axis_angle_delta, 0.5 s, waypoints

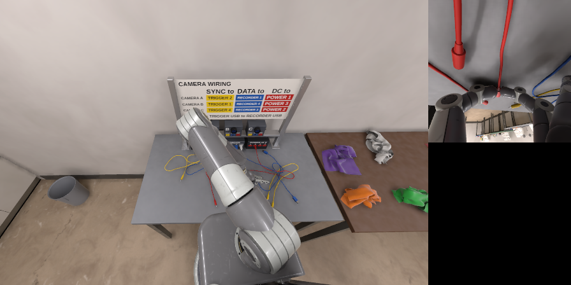R 352 -128 8, -40 -31 -86, 43 -89 12, 4, tips 0 -16 158, 30 123 158, 0 11 161, -30 126 156. Base. Camera 14 146 988, 61 -9 -79, -14 -99 0

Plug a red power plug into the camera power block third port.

position: -0.9 -1.4 2.5; rotation: -0.15 -0.04 0.99 3.4; gripper: 0.0; thumb: 0.0 0.9 -0.6; index: 0.0 -0.1 0.1; middle: 0.0 -1.7 -1.1; ring: 0.0 0.0 0.0
base: 0.0 0.0 0.0
